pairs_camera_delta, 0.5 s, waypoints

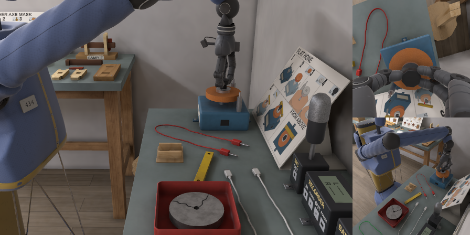R 166 -119 1290, -1 92 39, 35 -37 86, 30, tips 0 -29 159, 15 22 160, -15 25 161. Base. Camera 538, 0 -92 -39

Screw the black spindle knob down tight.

position x=+4 y=+0 z=-1 rotation rx=-0.2 ry=+48.2 rz=+20.5 grip=-15 thumb thumb_x=+0 thumb_y=+16 thumb_z=-7 index index_x=+0 index_y=-13 index_z=-6 middle middle_x=+0 middle_y=-16 middle_z=-7 | base forward=+0 left=+0 turn_left=+0.0
